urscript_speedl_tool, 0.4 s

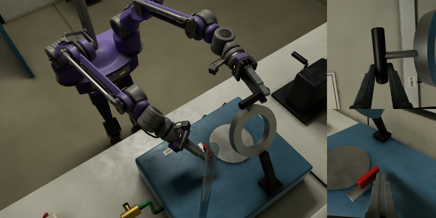R 81 929 450, 74 61 -30, -37 0 -93, 0. L 240 670 511, 39 5 -92, -3 100 4, 23. Camera 1995, -6 81 58, 100 7 0

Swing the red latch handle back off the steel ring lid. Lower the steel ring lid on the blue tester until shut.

speedl(in_tool([-0.007, 0.001, -0.010, 0.00, 0.00, 0.00]), a=5) # right
rq_move(255) # right
speedl(in_tool([0.006, 0.026, -0.037, -0.07, 0.00, 0.00]), a=5) # left
rq_move(255) # left
